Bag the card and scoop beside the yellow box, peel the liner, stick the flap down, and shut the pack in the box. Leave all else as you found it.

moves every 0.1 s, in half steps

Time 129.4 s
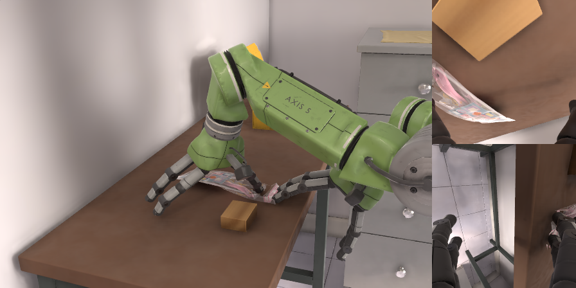C521 R541606432442578523427438529126t519425646i518575646m482575646r482426647e654562421 L493595435478594525414493449126t518601627i518398629m482397628r482600630e567556376

R504494499i500494502
R504486501i500494502
R502478501
R499472502i500501500m500499500
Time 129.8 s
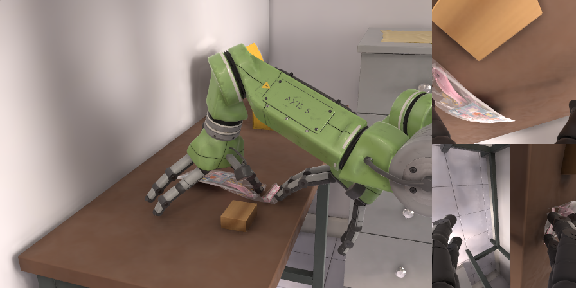C521 R542603432443579523427438529126t519426646i518570648m482569648r482426647e654562421 L493595435478594525414493449126t518601627i518398629m482397628r482600630e567556376

R495468502i500504499m500503499
R485474507m500504498
R472486513m500504499 Li500501501
R472496513
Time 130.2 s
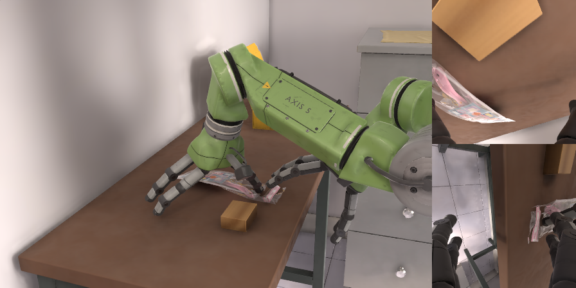C521 R538599434443579523427439529126t519426646i518573647m482574647r482426647e651560421 L493595435478594524414493449126t518601627i518398628m482397628r482600630e567556376

hold
hold
hold
Li500503502
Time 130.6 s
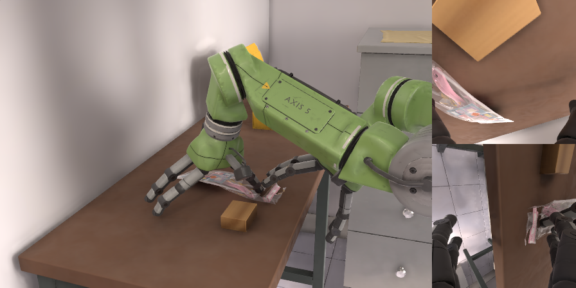C521 R537599434443579523427439529126t519426646i518573647m482574647r482426647e649560421 L493595435478594524414493449126t518601627i518397628m482397628r482600630e567556376

hold
R502506501 Li500503502
R501516503
R502524505
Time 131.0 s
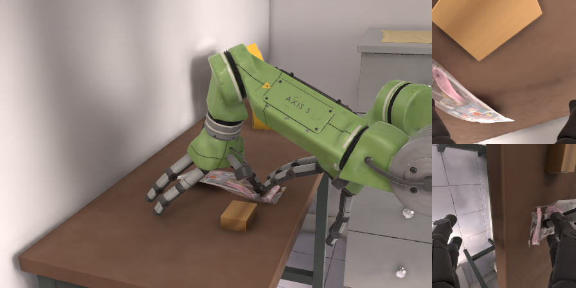C521 R537601435443579523426439529126t519426646i518573647m482574647r482426647e649560421 L493595435478594525414493449126t518601627i518398629m482397628r482600630e567556376

R503522503
R506518502
R506514500
R505512498
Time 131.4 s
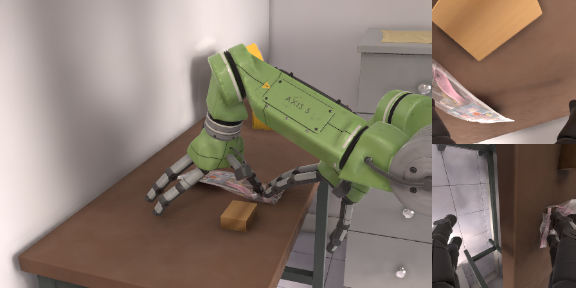C521 R538605435443579523427439529126t519426646i518573647m482574647r482426647e650561421 L493595435478594525414493449126t518601627i518398629m482397628r482600630e567556376

R505512498
R503510499
R504510499
R507510498m500498500 Li500501501
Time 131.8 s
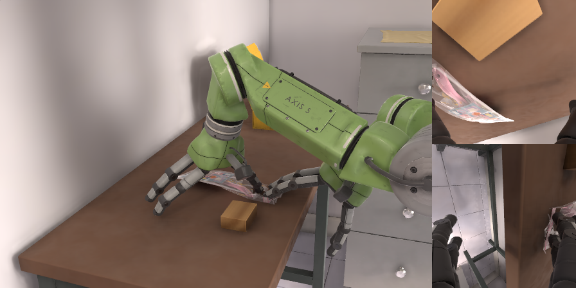C521 R538606435442578523427438529126t519426646i518576646m482577646r482426647e651562421 L493595435478594525414493449126t518601627i518398629m482397628r482600630e567556376

R512508496
R515506495i500496501m500495501
R517504495i500495502
R514504496i500493502m500494502
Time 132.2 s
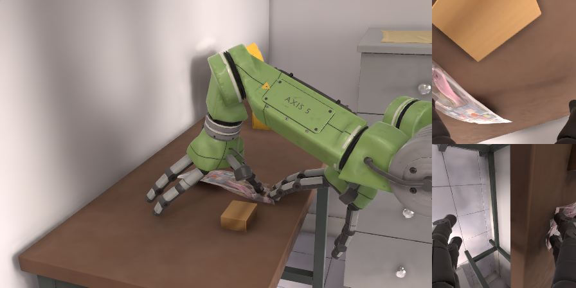C521 R540607434442578523427438529126t519425646i518578645m482577645r482426647e653562421 L493595435478594524414493449126t518601627i518397628m482397628r482600630e567556376

Ri500493503m500493503
Ri500493503 Li500503503
Ri500493503m500492503
Ri500492503m500492504 Li500504503
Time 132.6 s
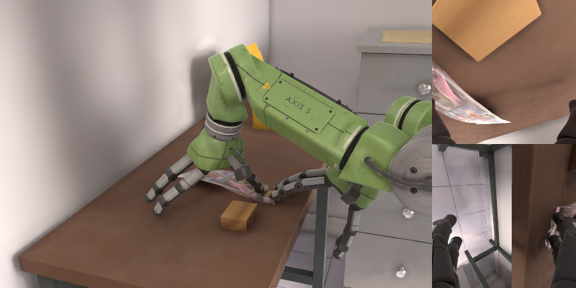C521 R540606433442578523427438529126t519425646i518576646m482576645r482426647e654562421 L493595435478594524414493449126t518601627i518396627m482397628r482600630e567556376

Ri500492503m500492504
R503500499499502497500i500492503m500491504 L503504499i500505504
R501492498499506497500i500492503 L503508499
R499484497499508497500i500492503
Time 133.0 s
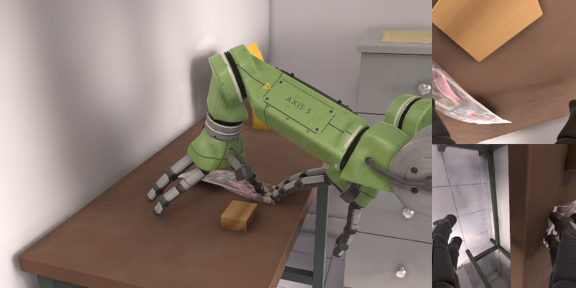C521 R540605433443578524428438531126t519426646i518572647m482572648r482426647e653562421 L493595435478594525414493449126t518601627i518397628m482397628r482600630e567557376

R497480497501510498500m500493502 Li500505504
R490482499500510500500i500500501m500498500
R483490500500510500500i500505498m500504498
R484498503m500506498
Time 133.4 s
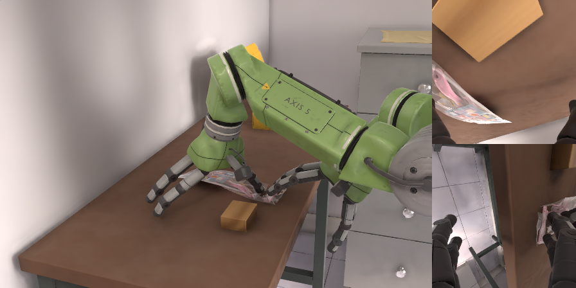C521 R538602433445579528430438535126t519426646i518571648m482570648r482426647e649560420 L493595435478594525414494449126t518601627i518397628m482397628r482600630e567556376

R490508503500504500500i500504498m500505498 Li500505504
R497514501m500503499
R500514500 Li500506504
R502514501
